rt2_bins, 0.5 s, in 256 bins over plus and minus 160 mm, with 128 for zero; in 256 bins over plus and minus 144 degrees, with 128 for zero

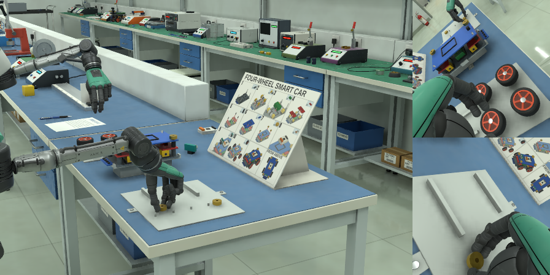R 539 -433 17, 0 0 -100, 88 47 0, 20, tips 15 28 125, 24 64 126, 7 63 126, -10 41 66, -22 39 60. L 568 233 137, 0 0 -100, 0 100 0, 31, tips 15 -23 124, 24 -70 125, 6 -70 125, -10 -40 66, -22 -39 60. Base. Camera 16 -1727 583, 43 86 -27, 89 -45 -1

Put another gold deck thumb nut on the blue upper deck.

0 128 128 128 128 128 128 249 129 137 125 127 123 126 127 124 126 128 128 125 128 128 126 128 128 128 128 128 128 172 128 128 128 128 128 128 128 128 128 128 128 128 128 128 128 128 128 128
